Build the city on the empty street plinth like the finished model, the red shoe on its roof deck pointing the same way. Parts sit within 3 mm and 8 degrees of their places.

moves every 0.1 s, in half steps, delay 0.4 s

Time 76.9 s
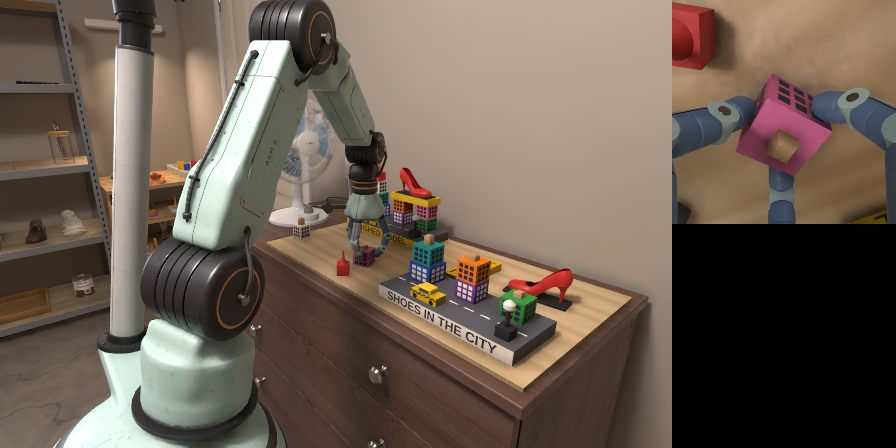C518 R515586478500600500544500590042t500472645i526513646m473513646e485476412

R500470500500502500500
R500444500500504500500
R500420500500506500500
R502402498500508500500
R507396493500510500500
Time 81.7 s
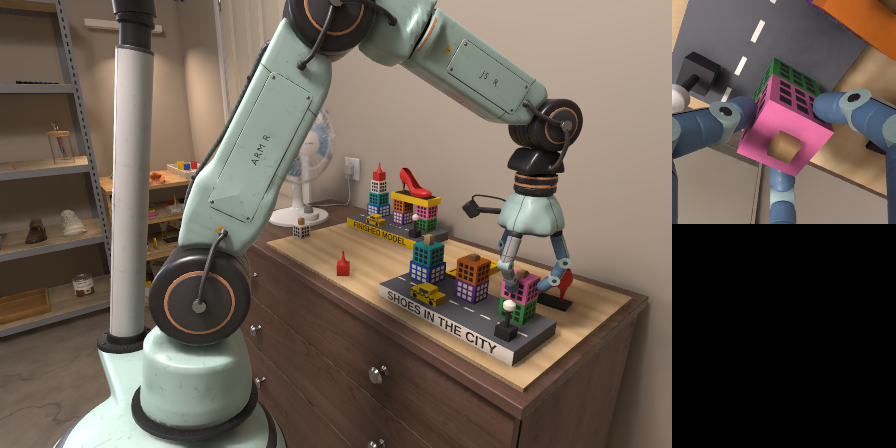C518 R576570403500600500578500563043t500473645i527514646m473514646e498473387

R484418519t500498500i500501500m500501500
R468432539500498500500t500500501
R450454560
R439482572
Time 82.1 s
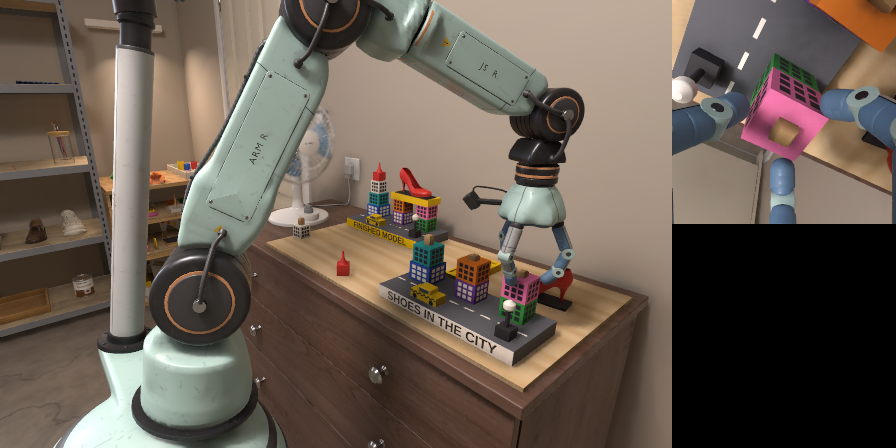C518 R576566403500600500578500563052t500468645i530517646m469516646e497472387

R434502579500498502500
R432512581
R432514581
R429514582502498500500
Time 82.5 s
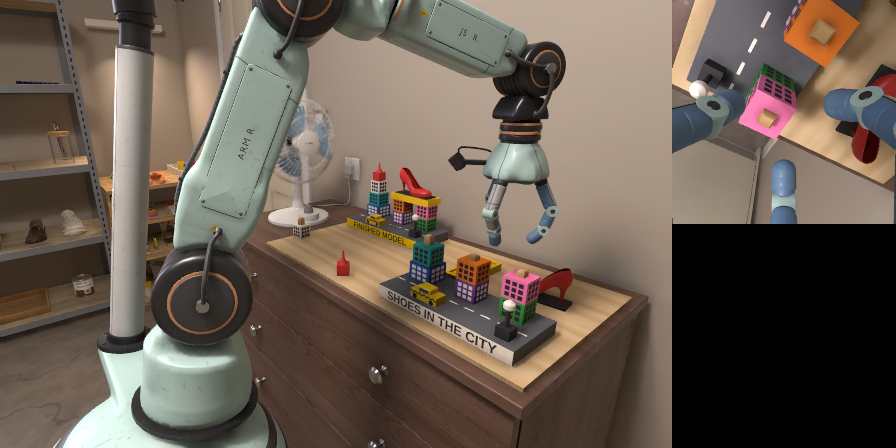C518 R569550411501600500577500563056t500465647i531518646m468518646e488469387

R429514582
R432514581
R431514583
R432514581
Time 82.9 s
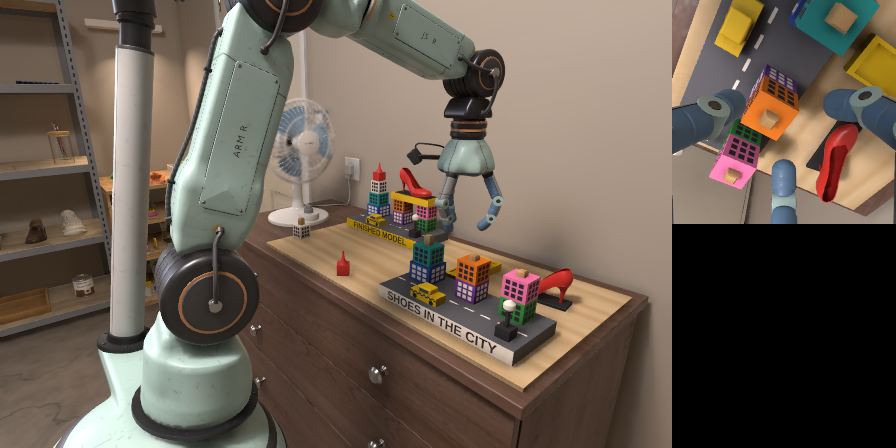C518 R557551426500600499577500564056t500465647i531518646m468518646e482467388

R432514581502498502500
R431514583
R431514583500498500500
R432514581
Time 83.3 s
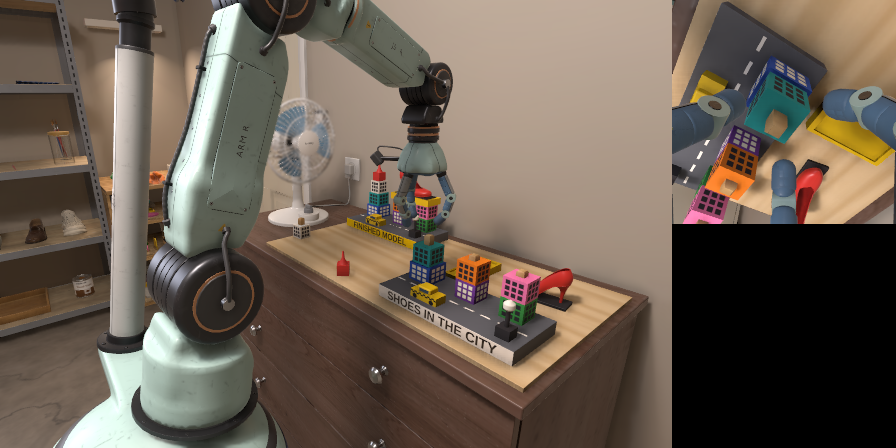C518 R539555447501600500576500565056t500465647i531518646m468518646e479467390

R432516581
R434514581
R434514581502498502500
R432514581
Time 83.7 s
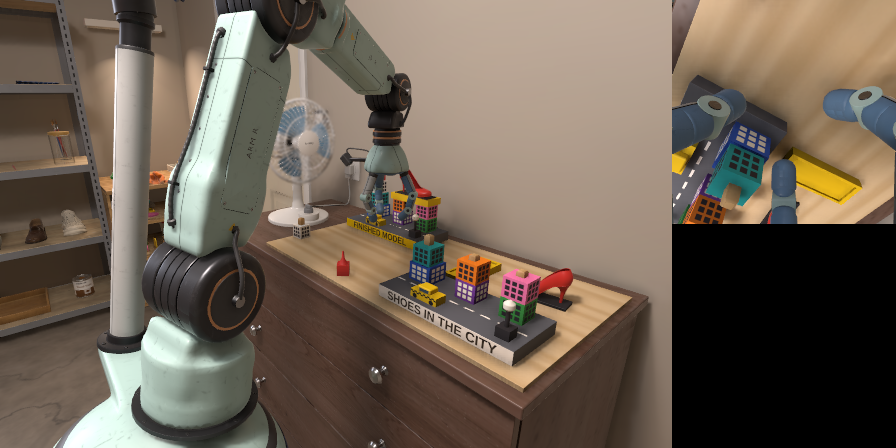C518 R524558464501600499576500566056t500465647i531518646m468518646e479468395

R432514581
R431514583502498500500
R431514583
R432514581
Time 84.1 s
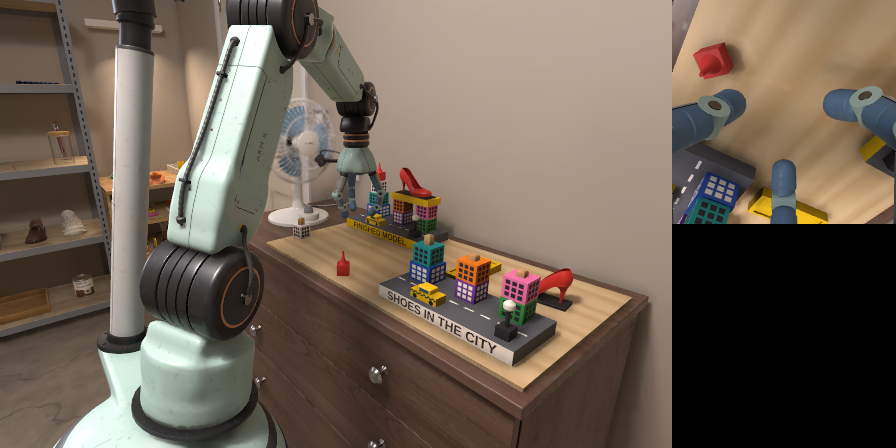C518 R509561482500600499575500566056t500465647i531518646m468518646e480472406

R434514581
R432514581502498500500
R432514579
R437516575
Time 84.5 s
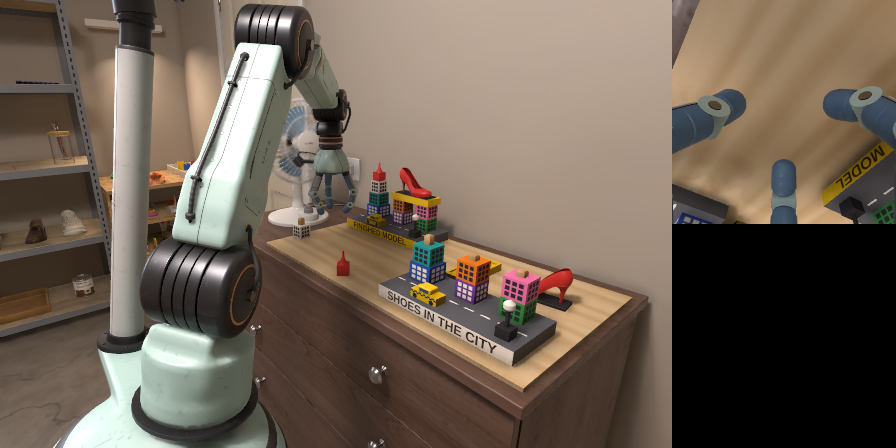C518 R494564500500600499574500567056t500465647i531518646m468518646e477478419

R446520567
R463528544
R482534521
R495524507
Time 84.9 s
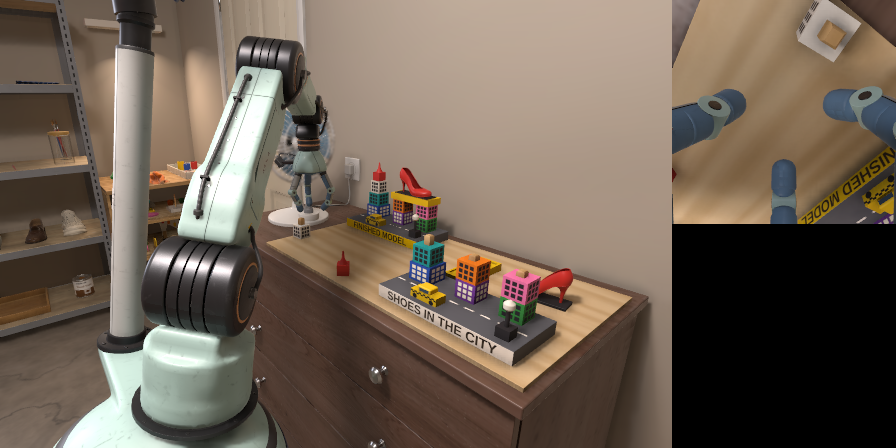C518 R479567518500600500574500568056t500465647i531518646m468518646e472488433

hold
hold
R500498500500498500500
hold
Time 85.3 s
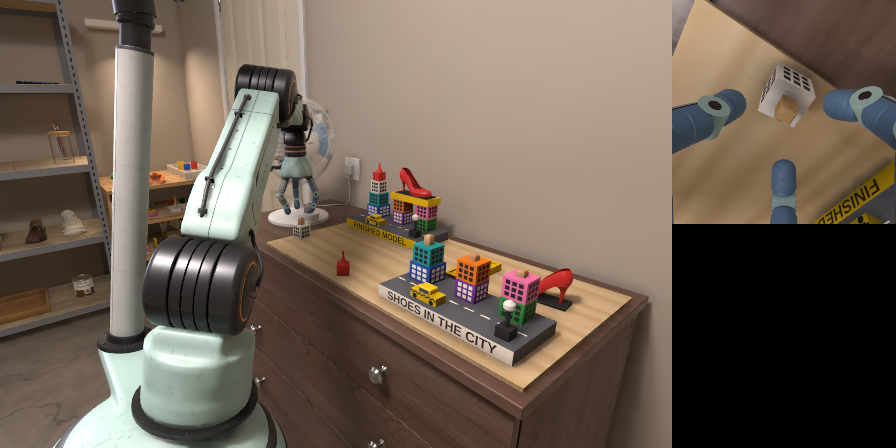C518 R470573528500600500574500567056t500465647i531518646m468518646e468497443

hold
R504516499
R509532496
R511544496
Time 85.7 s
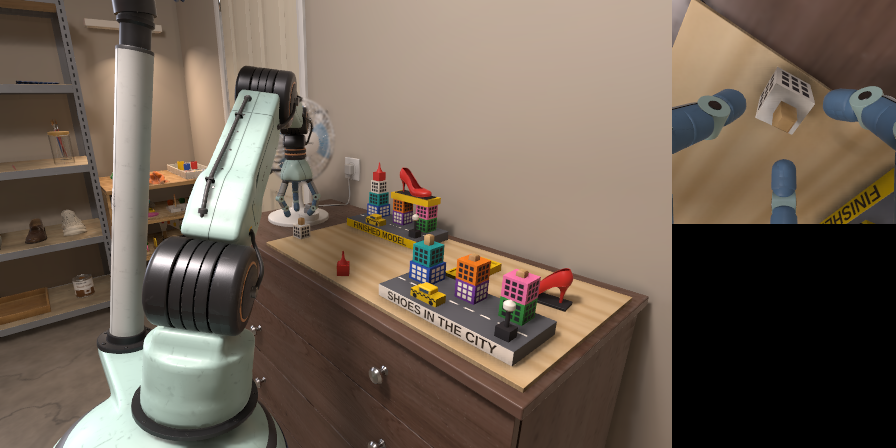C518 R470574528500600500574500568056t500465647i531518646m468518646e468497443

R507546497t500506500i496497501m504498501
R502540498t500512500i490494501m510495501
R500530500t500513500i490494500m510494500
R500516500t500506500i490494500m511494500
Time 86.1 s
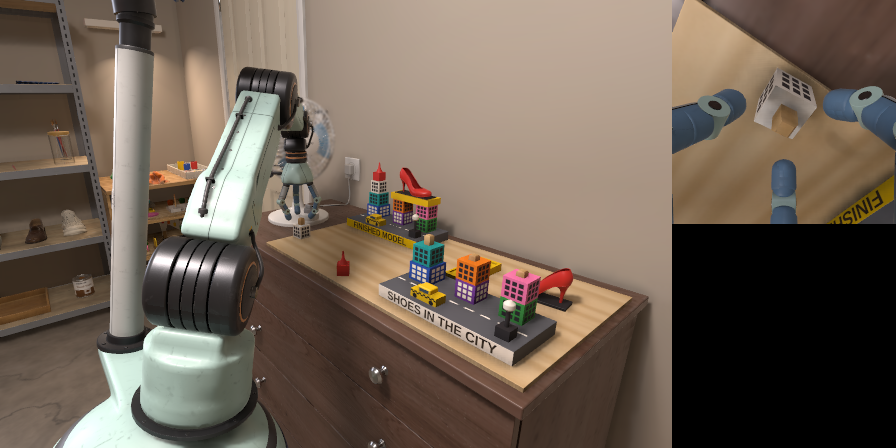C518 R470576528500600500573500568056t500465647i531518646m468518646e469497443

Ri498499499m502499499
Rt500505497i491496496m508496496
Rt500510495i485493493m514493493
Rt500513494i481491491m518491492
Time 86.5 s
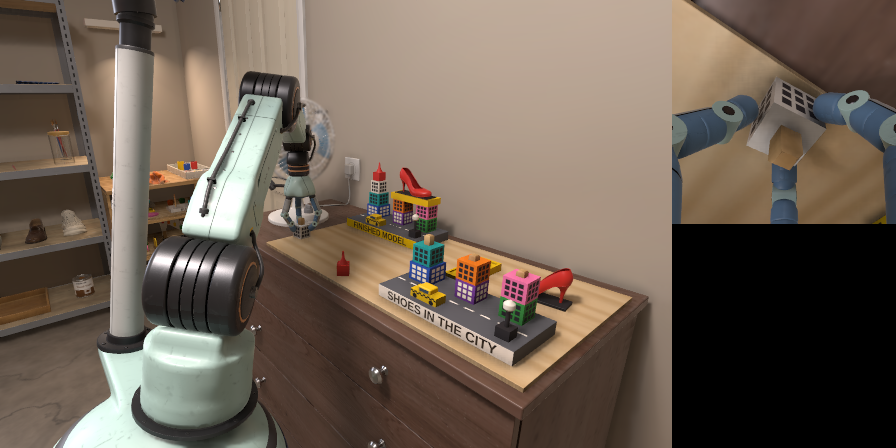C518 R472586528500600500573500568038t500475647i524514647m475514647e470499445

hold
hold
R500486500t500511496
R500468500
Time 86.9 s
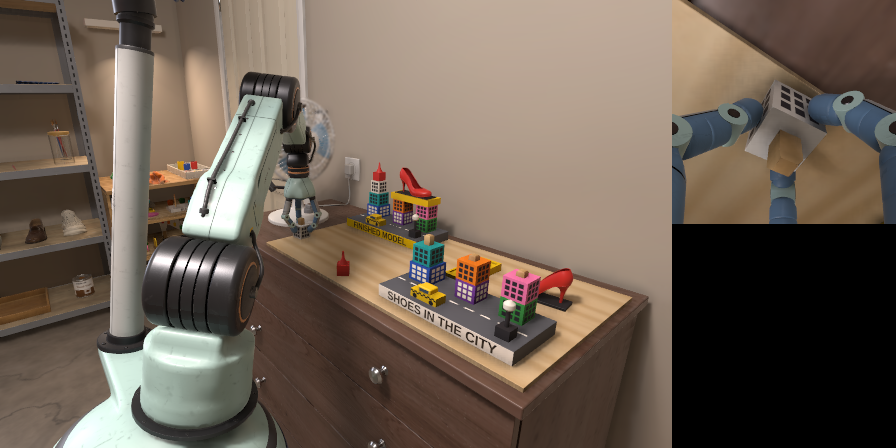C518 R472586528500600500573500568036t500477646i523512647m476513647e470499445

R502442500500502500500
R505420497
R516410483500502500500
R529412467
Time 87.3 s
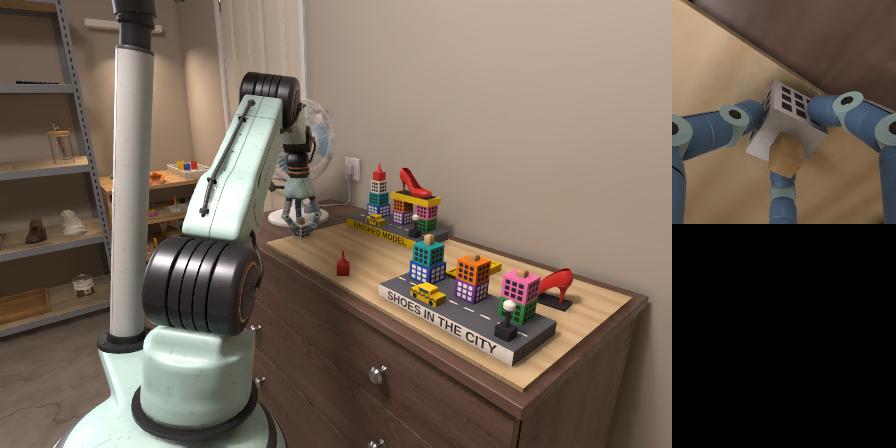C518 R472586528500600500573500568034t500478646i523512646m476513646e470499444

R547430448500502500500
R561452434
R570472424500502500500i482492492m518492492
R570486422
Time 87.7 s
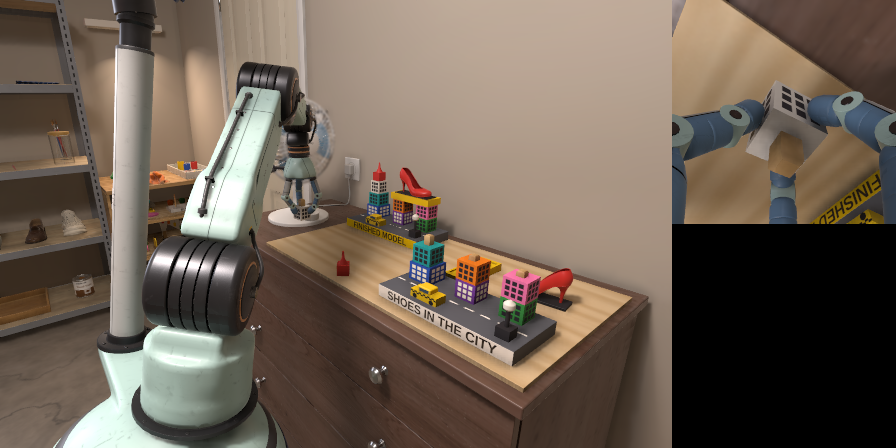C518 R473569526500600500574500567034t500478646i523512646m476513646e470494440

R572490420498502500500
R572490422498504500500
R572490422
R572490420
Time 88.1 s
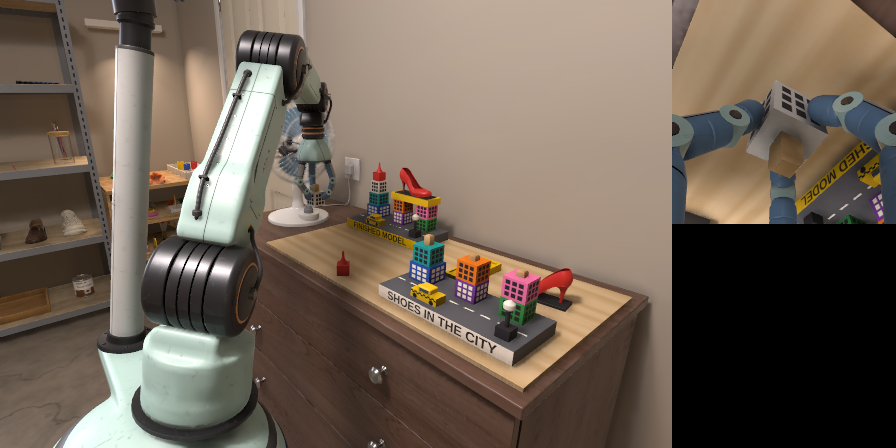C518 R484559515500600501575499567034t500478646i523512646m476513646e475483427

R572490420498502500500
R572490420
R570490422m519493492
R570490422498502498500
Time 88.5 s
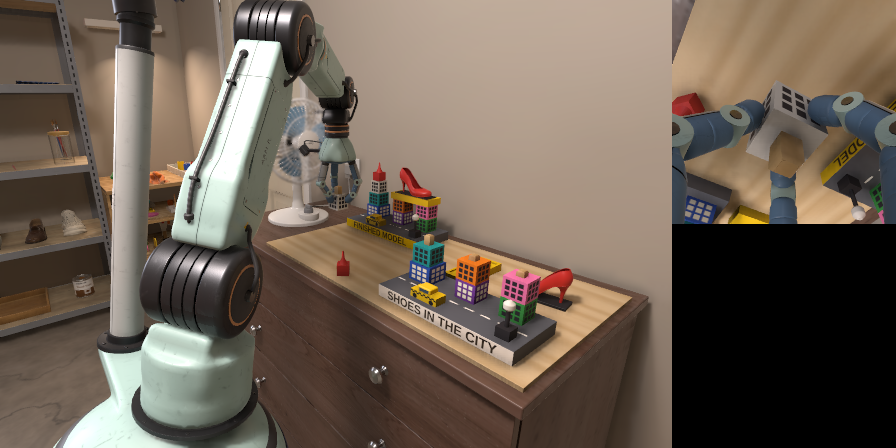C518 R499556498500600501576499565034t500478646i523513646m476513646e479475413

R572490422
R572490420500502500500
R572490422500502500500
R572490422
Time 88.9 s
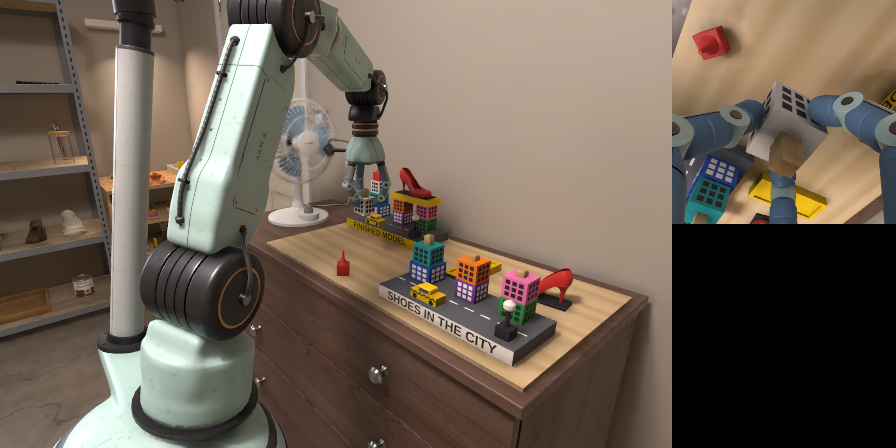C518 R517554478500600501577500564034t500478646i523513646m476513646e480471402

R570490424498502500500
R565492429t500510496i481493492
R554492443498502498500
R538494458
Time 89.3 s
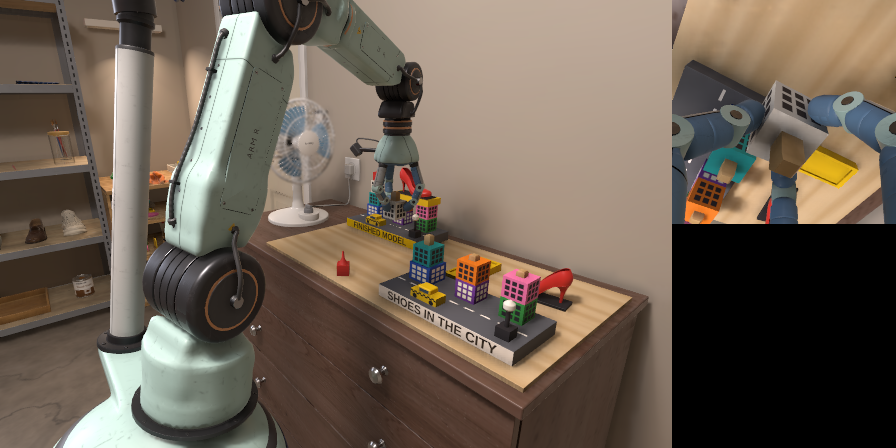C518 R531552463500600501578500563034t500478646i523513646m477514646e481468394

R518498479
R505500493
hold
hold
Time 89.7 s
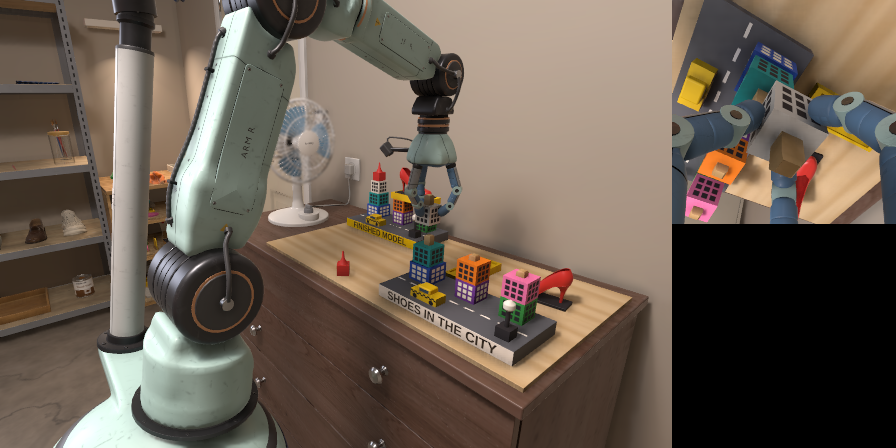C518 R547550445500600501578500562034t500478646i523513646m476514646e482468391

R489508496
R478518490
R479520492
R489520496
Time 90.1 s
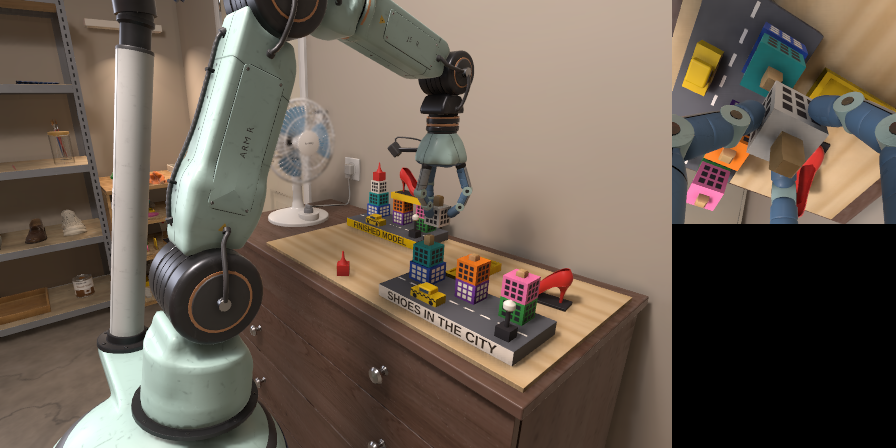C518 R549550442501600500578499562034t500478646i523513646m476514646e482468391

R496518499
R500514500
R500514500
R500516500
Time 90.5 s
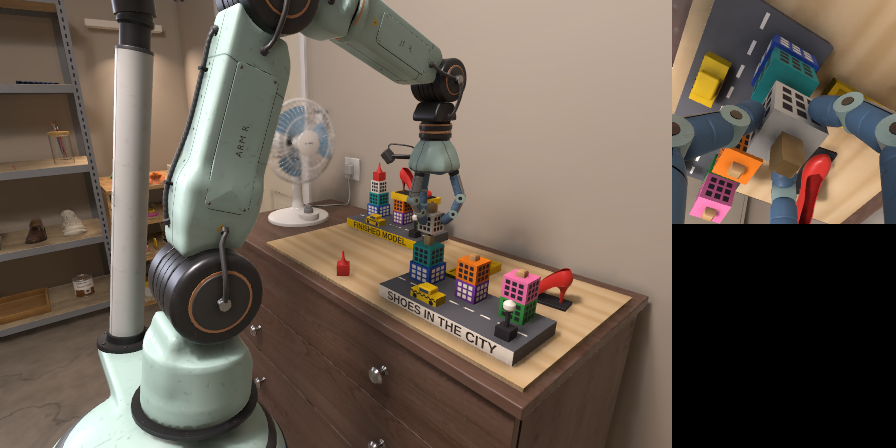C518 R546554441501600500579499562034t500478646i523513646m476514646e480467389

R500520500
R500520500
R500512500
hold
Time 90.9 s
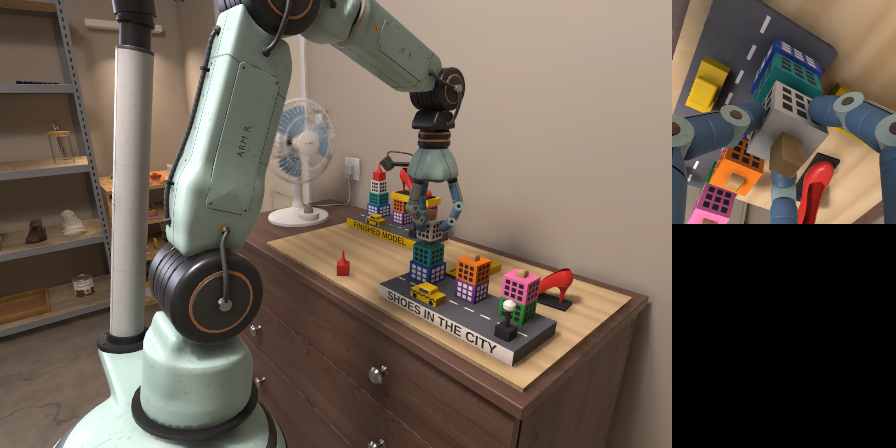C518 R546557441501600500579499562034t500478646i523513646m476514646e481467389

hold
Rt500505498i490497496m510496496
Rt500499500i499500500m501500500
R500498500t500498500i502501500m498501500
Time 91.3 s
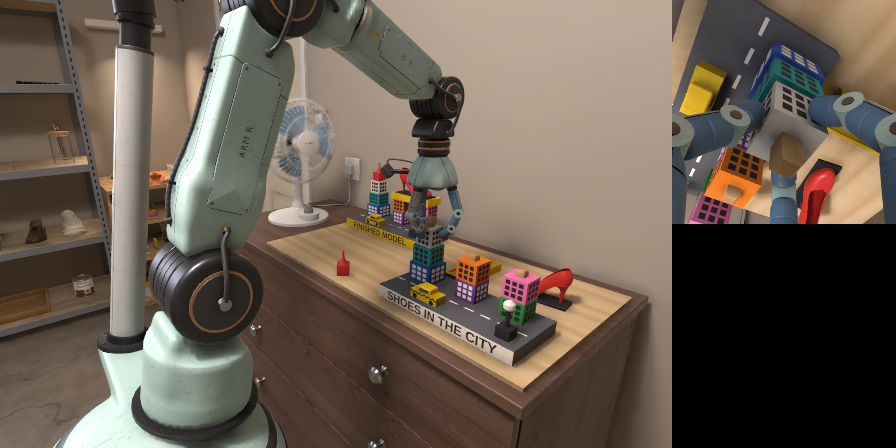C518 R546560441501600500579499562034t500478646i523513646m476514646e482467390

R500494500t500496500i503502500m497502500
R500476500t500490500i506504500m494504500
R498454502500496498500m494504500
R491436504500484500500i503502500m498501500
R484430507500472500500t500500501i499499500m501499500
R471452515500468500500t500505499i493496498m507496498
R457484520500468502500t500501501i498499500m503498500
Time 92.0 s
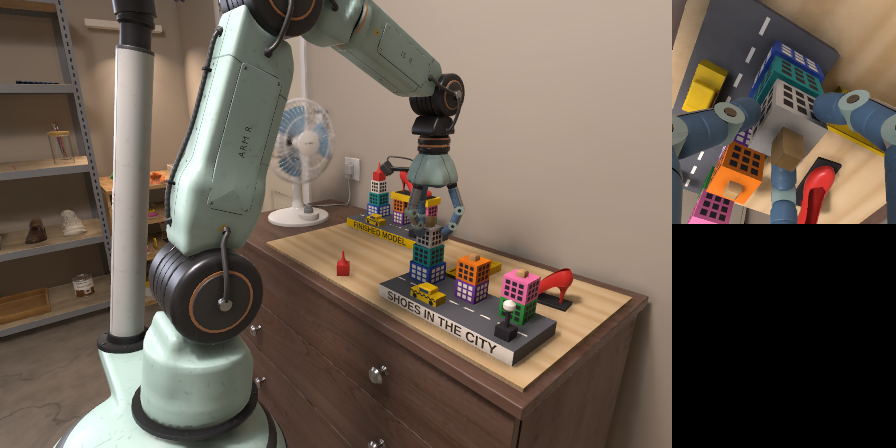C518 R546559441501600500579499562041t500475646i526515647m474515647e481467390

R444516526500466502500t500504499i494496498m506496498
R433540532500466500500t500498501i501501501m499501501
R426554537500466500500
R422560536500468502500
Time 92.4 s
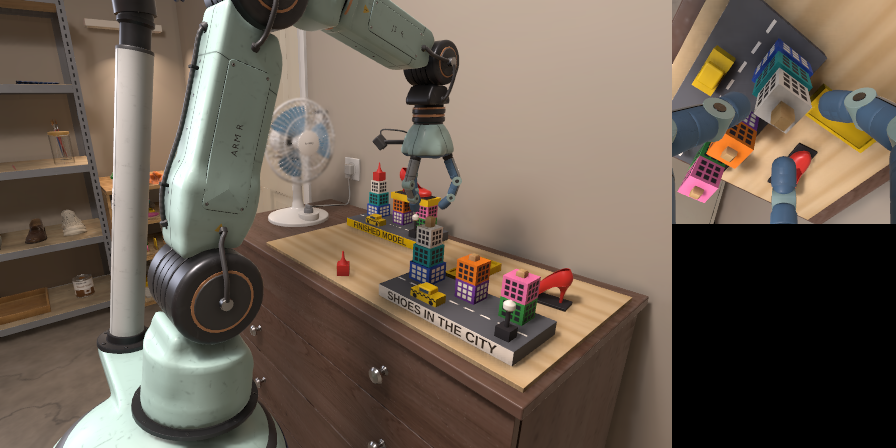C518 R543546442501600501569499573050t500468646i529516647m471517647e477466387

R422564536500468502500
R421564538500468502500
R422562536502468502500
R427558533502470502500
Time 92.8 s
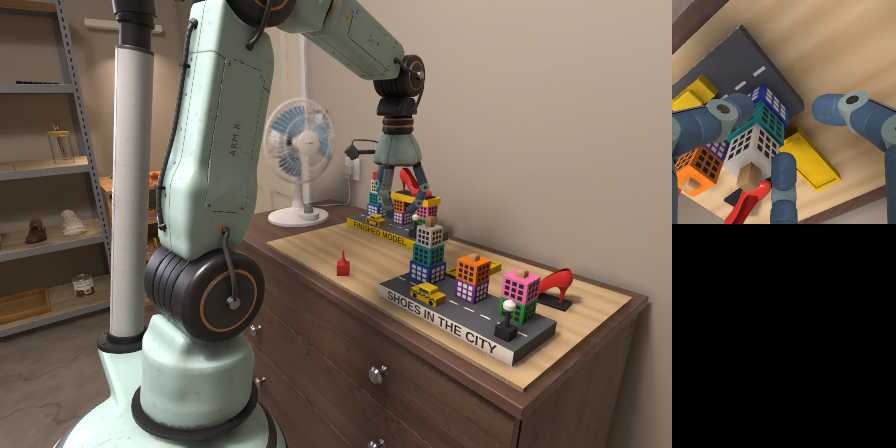C518 R528552449501600500545499589044t500469647i526515646m474515646e474465385

R442546528500476502500
R459532521500482500500
R478518510502490500500
hold
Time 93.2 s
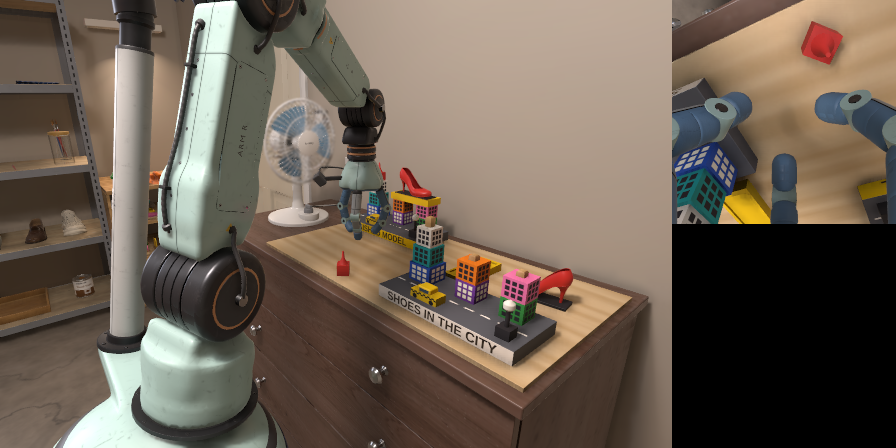C518 R513565456501600500525500597046t500469647i526515647m473516647e474465388

hold
hold
R506518503
R509536504
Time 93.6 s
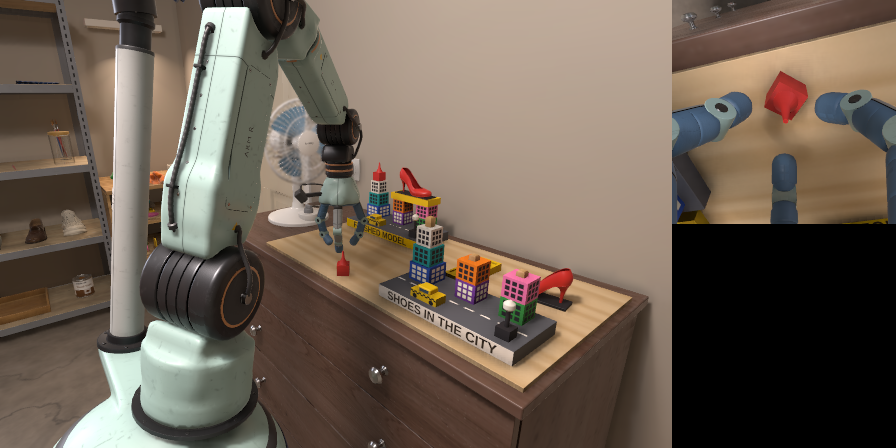C518 R501574462501600500508500600046t500469647i526515647m473516647e475466392

R509548504
R506552501t500507500i494497500m505497500
R504546501500498500500t500513500i489494500m510494500
R502532500t500513500i489493500m511494500
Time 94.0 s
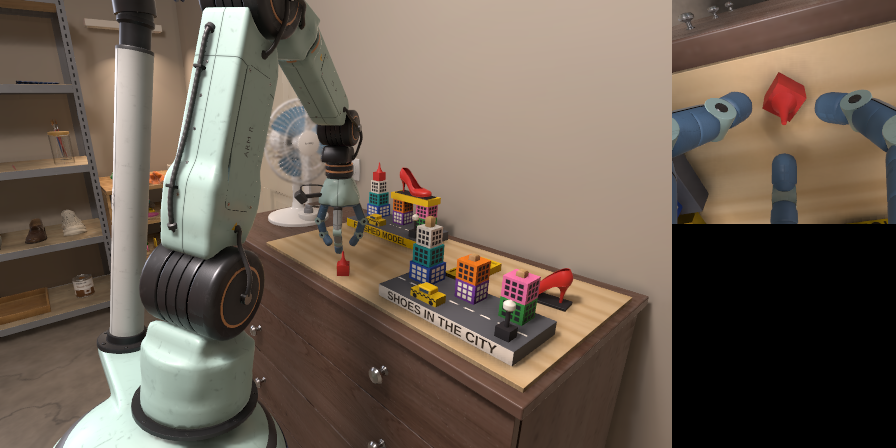C518 R501575462500600500508500600046t500469647i526515647m473516647e475467393

R500518500t500506500i495497500m510494500
Rt500502499i497499499m503499499
Rt500506497i490496495m509496495
Rt500511495i484492492m515493492
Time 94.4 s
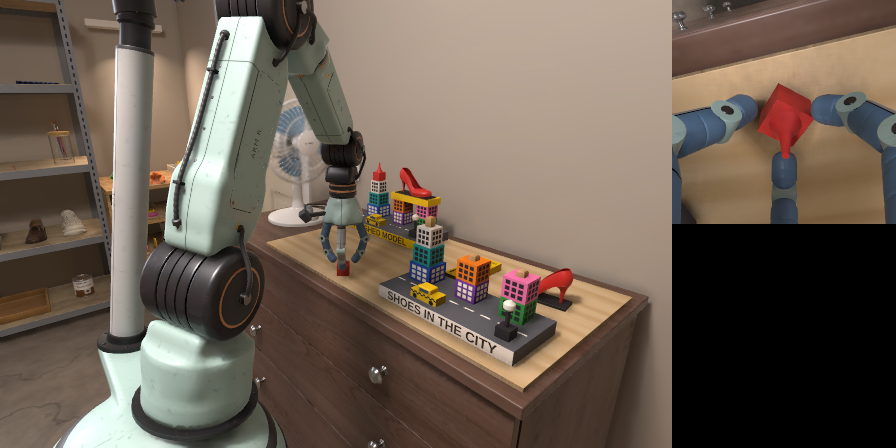C518 R503585462500600500508500600040t500472647i524514647m475515647e478469399

Rt500513494i481490490m519491490
hold
hold
R500488500
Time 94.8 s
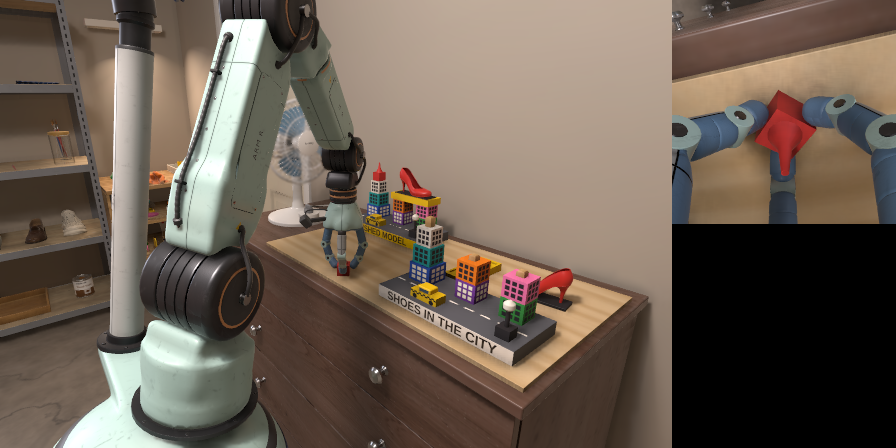C518 R503588462500600500508500600027t500480647i519510647m479511647e479470400

R500472500500502500500i481492491
R500450500500510500500
R500428500500518500500
R500410500500524500500
